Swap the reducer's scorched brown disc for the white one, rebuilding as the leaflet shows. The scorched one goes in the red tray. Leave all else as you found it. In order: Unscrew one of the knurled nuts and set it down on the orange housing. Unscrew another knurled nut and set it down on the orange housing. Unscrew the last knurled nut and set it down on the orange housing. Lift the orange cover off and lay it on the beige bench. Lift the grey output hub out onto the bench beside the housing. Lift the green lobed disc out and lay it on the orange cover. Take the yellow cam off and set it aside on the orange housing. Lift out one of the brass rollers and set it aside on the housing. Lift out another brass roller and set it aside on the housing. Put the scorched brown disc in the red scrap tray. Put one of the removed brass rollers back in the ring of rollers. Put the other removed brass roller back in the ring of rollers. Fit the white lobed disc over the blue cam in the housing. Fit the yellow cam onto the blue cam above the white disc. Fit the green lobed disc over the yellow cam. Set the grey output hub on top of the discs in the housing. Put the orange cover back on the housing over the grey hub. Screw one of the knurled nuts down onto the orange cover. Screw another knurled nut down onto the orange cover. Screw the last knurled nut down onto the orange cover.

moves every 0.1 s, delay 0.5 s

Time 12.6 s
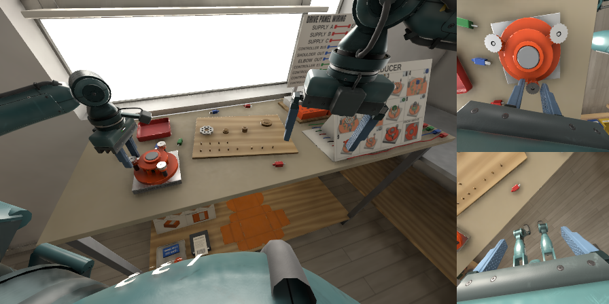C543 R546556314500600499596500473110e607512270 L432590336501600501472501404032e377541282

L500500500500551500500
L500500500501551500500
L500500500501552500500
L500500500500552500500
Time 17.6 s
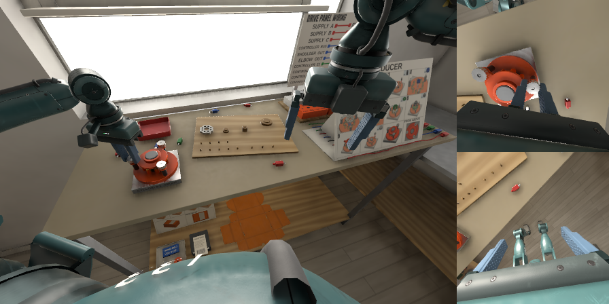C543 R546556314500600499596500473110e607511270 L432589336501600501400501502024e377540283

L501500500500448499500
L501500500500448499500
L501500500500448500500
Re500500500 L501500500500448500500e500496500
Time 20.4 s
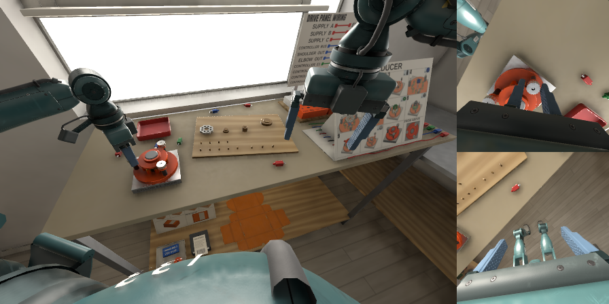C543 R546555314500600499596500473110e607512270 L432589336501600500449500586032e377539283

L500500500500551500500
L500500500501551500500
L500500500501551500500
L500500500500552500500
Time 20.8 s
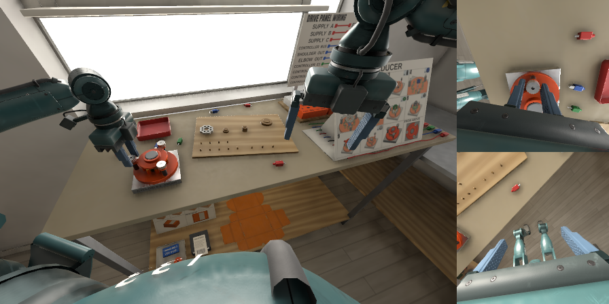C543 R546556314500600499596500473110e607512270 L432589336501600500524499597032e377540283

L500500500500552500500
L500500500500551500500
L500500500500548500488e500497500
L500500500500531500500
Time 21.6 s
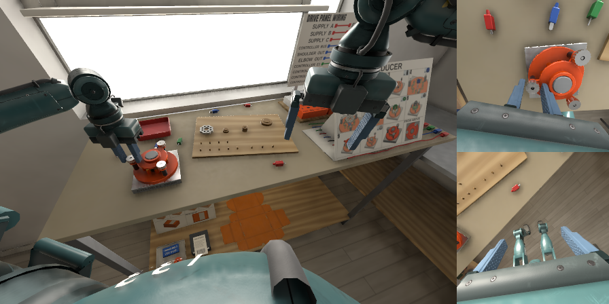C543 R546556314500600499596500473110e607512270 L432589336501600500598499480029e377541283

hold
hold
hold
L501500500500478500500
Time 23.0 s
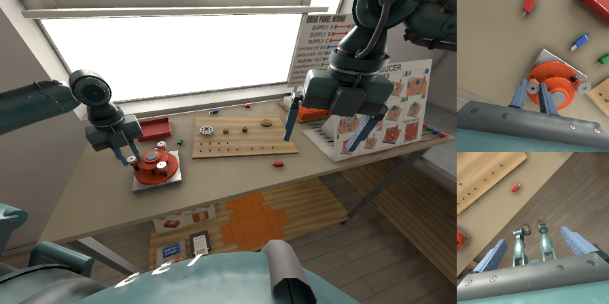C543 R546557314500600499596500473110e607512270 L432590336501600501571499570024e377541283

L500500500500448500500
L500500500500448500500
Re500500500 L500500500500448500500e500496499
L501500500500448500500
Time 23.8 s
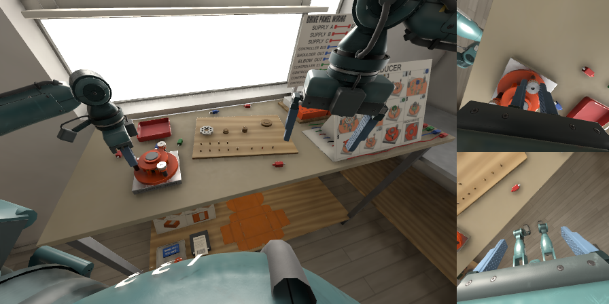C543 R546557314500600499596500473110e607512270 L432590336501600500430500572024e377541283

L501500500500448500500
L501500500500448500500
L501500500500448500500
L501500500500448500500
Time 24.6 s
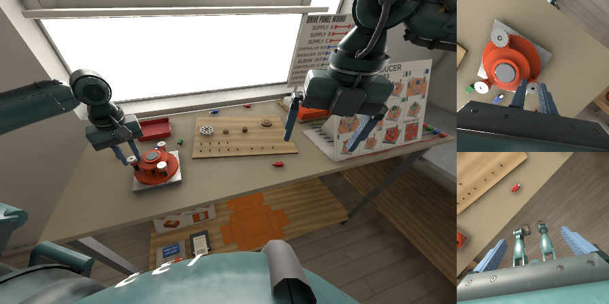C543 R546557314500600499596500473110e608512270 L432590336501600500428501431024e378541283

L501500500500452500510
L501500500500471500508
L500500500500494500500
Re500500500 L499500500500521500500e499496498
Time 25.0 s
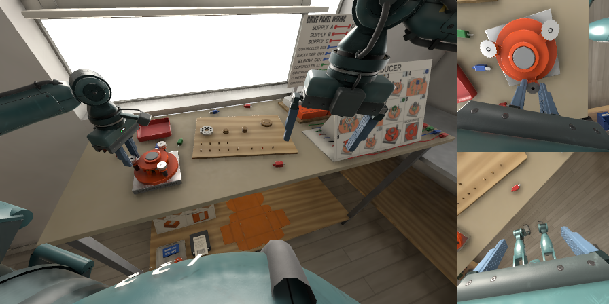C543 R546557314500600499596500473110e608512270 L432590336501600500498500400024e377541283

L499500500500542500500
L500500500501550500500
L500501500500551500500
L500500500500552500500
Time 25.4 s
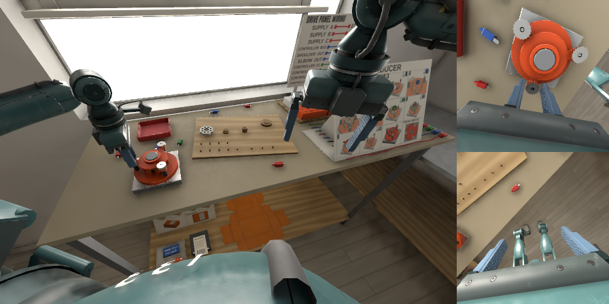C543 R546557314500600499596500473110e607512270 L432590336501600500540500408032e377542283

L500500500500552500500
L500500500500551500500
L500500500500551500500
L500500500500552500500
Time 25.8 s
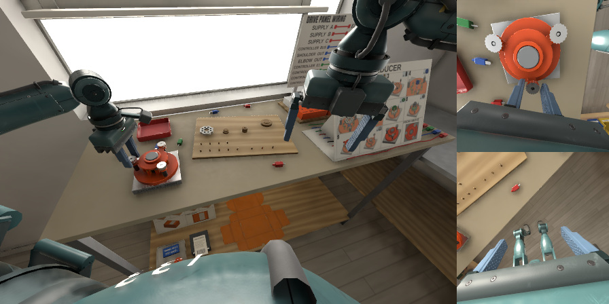C543 R546557314500600499596500473110e607512270 L432590336501600501472501404032e377541282

L500500500500552500500
L500500500500551500500
L500500500500551500500
L500500500500552500500
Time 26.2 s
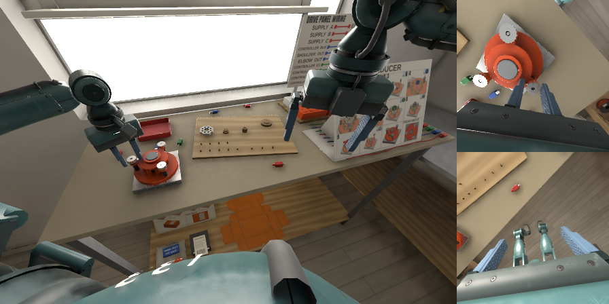C543 R546557314500600499596500473110e607512270 L432590336501600501413501451032e377541282

L500500500500552500500
Re500500500 L500500500500551501500e500497500
L500500500501551501500
L501499500501552500500
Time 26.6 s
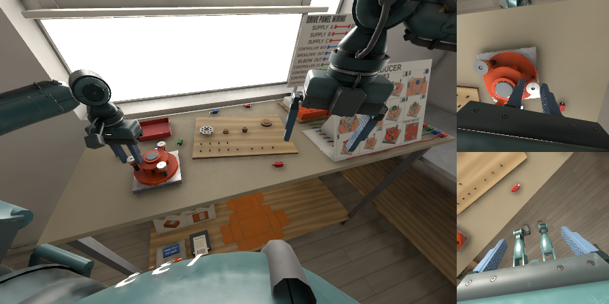C543 R546557314500600499596500473110e607512270 L432590336501600500403501526032e377541282

L500501500500552500500
L500500500500551500500
L500500500500551500500
L500500500500552500500
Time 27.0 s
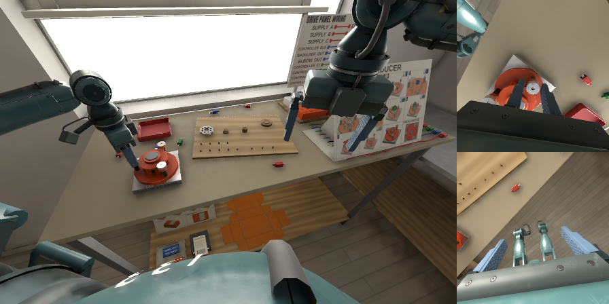C543 R546557314500600499596500473110e607512270 L432590336501600501449499586032e377541283

L500500500500552500500
L500500500500551500500
L500500500500551500500
L500500500501552500500
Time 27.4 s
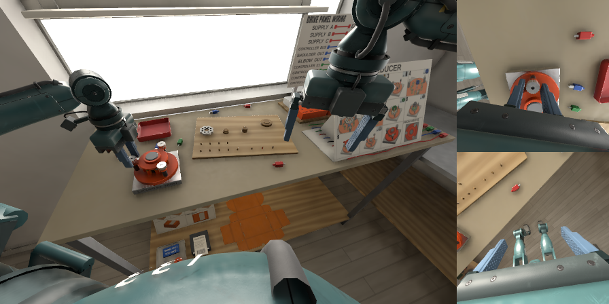C543 R546557314500600499596500473110e607512270 L432590336501600501524499597032e377541283

L500500500501552500500
L500500500500551501500
L500500500500548501488
Re500500500 L500500500500531500500e500496499
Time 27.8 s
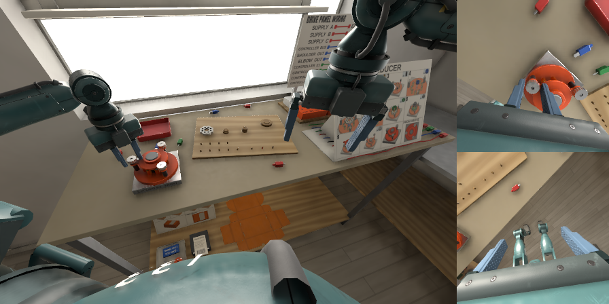C543 R546557314500600499596500473110e607512270 L432590336501600500585499553032e377541283

L499500500500513500500
hold
L501500500500500500495
hold
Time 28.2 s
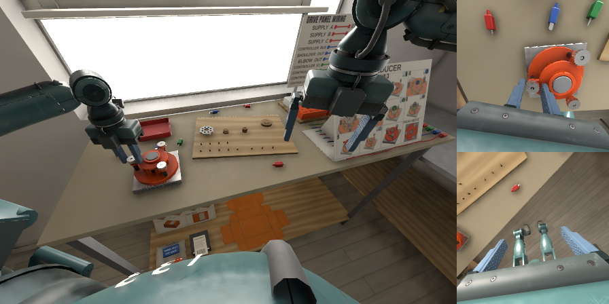C543 R546557314500600499596500473110e607512270 L432590336501600501598500480031e377542283

hold
hold
hold
hold
L500500500500478499500
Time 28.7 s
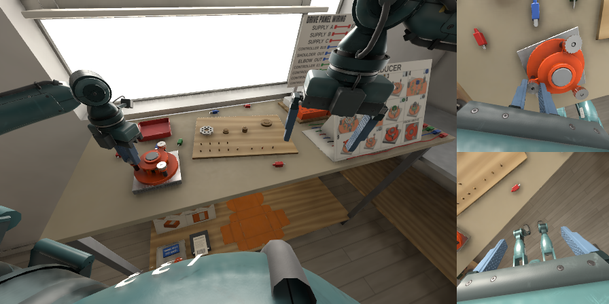C543 R546557314500600499596500473110e608512270 L432590336501600501595500469023e377541283

L500500500500456499500
L501500500500448500500
L501500500500449500500
L501500500500449500500
L500500500500448500500
L500500500500448500500
L500500500500448500500
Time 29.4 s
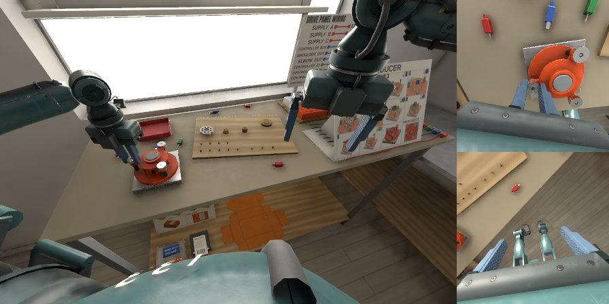C543 R546557314500600499596500473110e607512270 L432590336501600501599499510023e377541283

L501500500500448499500
L501500500500448499500
L501500500500448500500
L500500500500448500500
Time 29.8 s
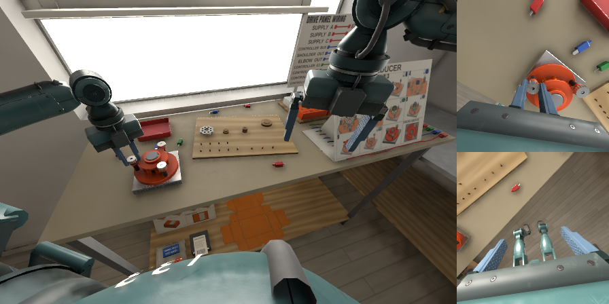C543 R546557314500600499596500473110e607512270 L432590336501600501564499577023e377541283

L500500500500448499500
L500500500500448499500e500497499
L501500500500448500500
L501500500500448500500
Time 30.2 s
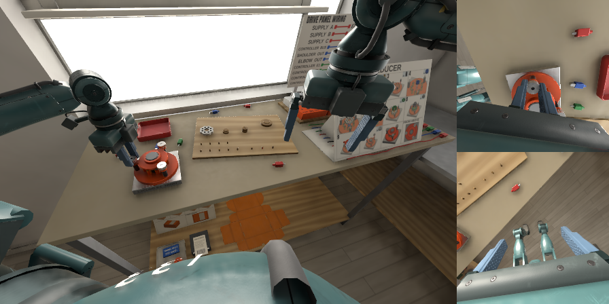C543 R546557314500600499596500473110e607512270 L432590336501600501491499600023e377541283

L501500500500449499500
L501500500500448499500
L501500500500448500500
L501500500500448499500
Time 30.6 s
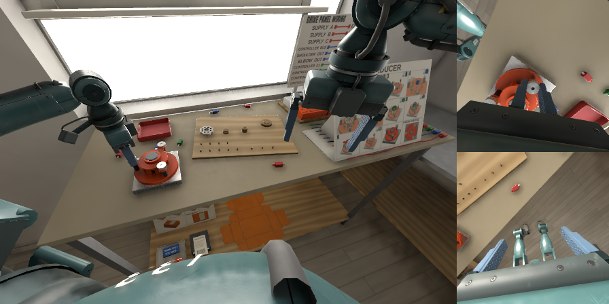C543 R546557314500600499596500473110e608512270 L432591336501600501423500564023e377542283

L501500500500448499500
L501500500500448500500
L501500500500448499500
L501500500500448499500
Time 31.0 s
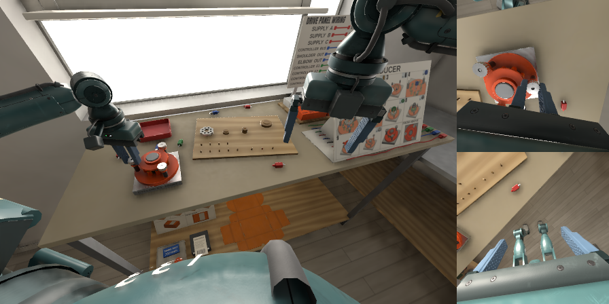C543 R546558314500600499596500473110e608512270 L432591336501600501400501492023e377542283

L501500500500449500500
L501500500500449500500
Re500500499 L501500500500448499500e499496499
L501500500500452500510
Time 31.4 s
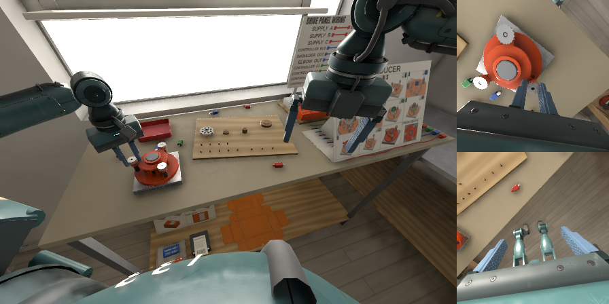C543 R546557314500600499596500473110e608512270 L432591336501600501435501424023e377542283

L501500500500470500509
L500500500500494500500
L499500500500522500500
L499500500500544500500
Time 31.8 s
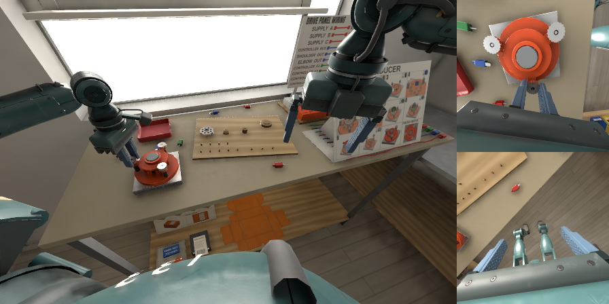C543 R546557314500600499596500473110e608512270 L432591336501600501507500400023e377542283

L500500500500553500500
L500500500500554500500
L500500500500554500500
L500500500500555500500
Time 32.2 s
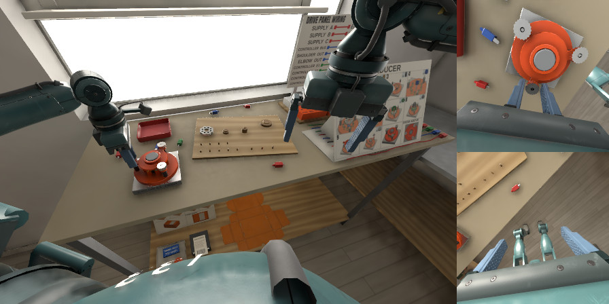C543 R546557314500600499596500473110e607512270 L432590336501600501536500407032e377541283

L500500500500554500500
L500500500500554500500
L500500500500554500500
L500500500500554500500
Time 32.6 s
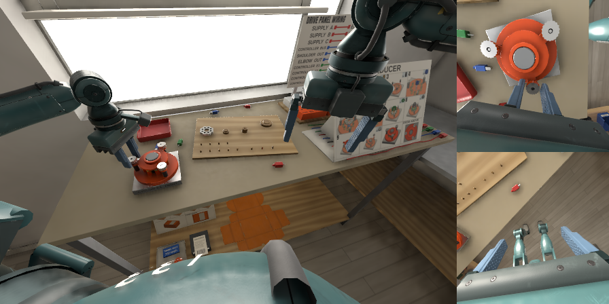C543 R546557314500600499596500473110e607512270 L432590336501600501459501409032e377541283

L500500500500554500500
L500500500500554500500
L500500500500555500500
Re500500499 L500500500500555500500e500496500
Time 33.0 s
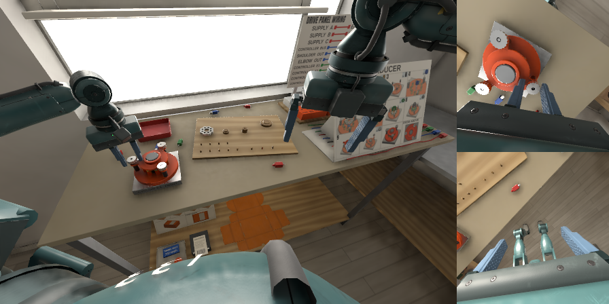C543 R546557314500600499596500473110e607512270 L432590336501600501405501467032e377542283

L500500500500554500500
L500499500501554500500
L500500500500554501500
L500500500500554500500
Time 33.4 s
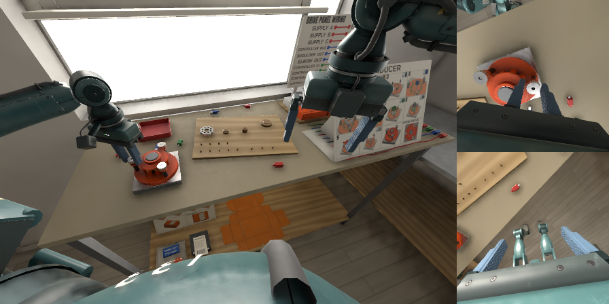C543 R546557314500600499596500473110e607512270 L432590336501600500411501547032e377542283

L500500500500555500500
L500500500501555500500
L500500500500554500500
L500500500500554500500
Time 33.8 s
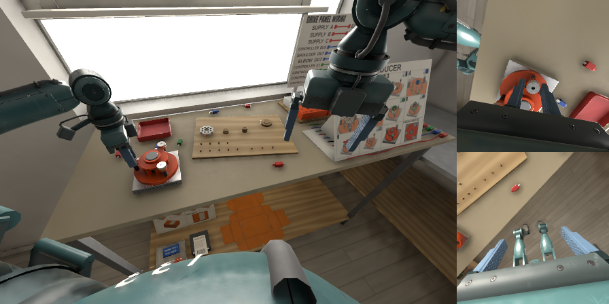C543 R546557314500600499596500473110e607511270 L432590336501600501473500596032e377541283

L500500500500554500500
L500500500501554500500
L500500500501554500500
L500500500500555500500
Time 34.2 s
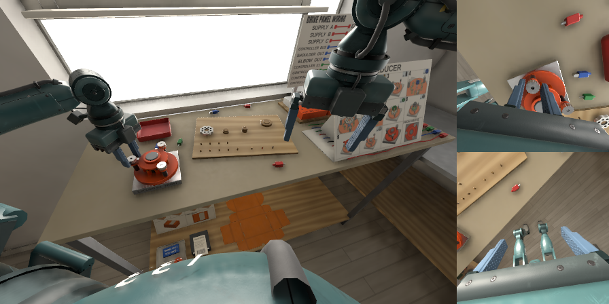C543 R546557314500600499596500473110e607511270 L432590336501600501553499585032e377541283

L500500500500554501500
L500500500500551500488
L500500500500533500500
L499500500500513500500
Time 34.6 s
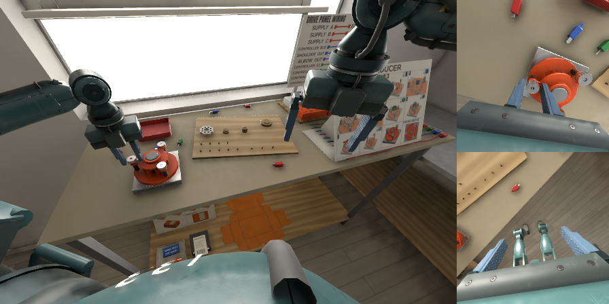C543 R546557314500600499596500473110e607511270 L432590336501600501598499520032e377541282

hold
hold
L500500500500499500496
hold
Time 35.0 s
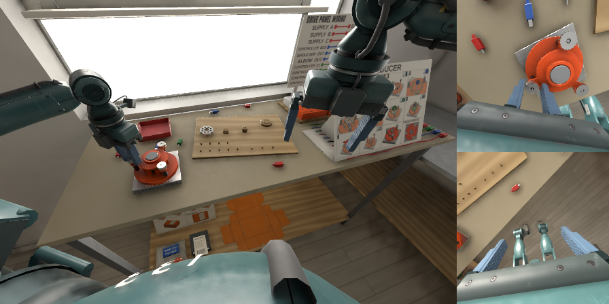C543 R546557314500600499596500473110e607511270 L432590336501600501585499447025e377542283

L500500500500500500500
hold
hold
hold
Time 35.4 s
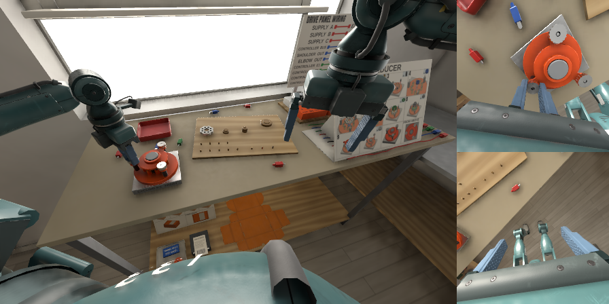C543 R546557314500600499596500473110e607511270 L432590336501600501582500443023e377542283

L500500500500477500500
L500500500500454500500
L500500500500446500500
L500500500500446500500
L500500500500446500500
L501500500500446500500
L501500500500445500500
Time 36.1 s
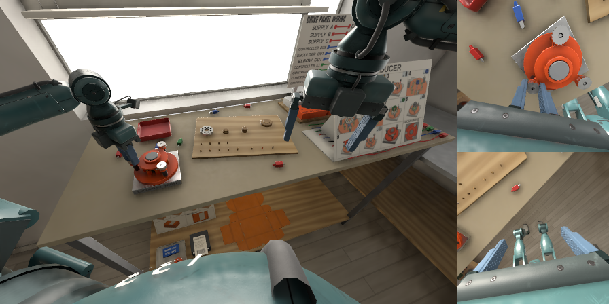C543 R546557314500600499596500473110e607511270 L432590336501600501593499464023e377542283

L501500500500445500500
L501500500500446500500
L501500500500446499500
L501500500500445499500
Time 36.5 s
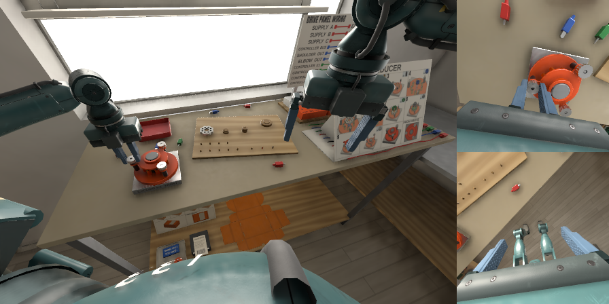C543 R546557314500600499596500473110e607511270 L432590336501600501590499543023e377542283

L501500500500445500500
L501500500500445500500
Re500500500 L501500500500445500500e500496499
L501500500500446500500
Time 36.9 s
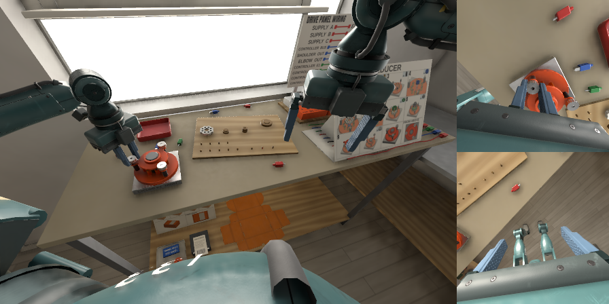C543 R546557314500600499596500473110e607511270 L432590336500600501530499595023e378542283

L501500500500445499500
L501500500500445499500
L501500500500445500500
L501500500500445500500
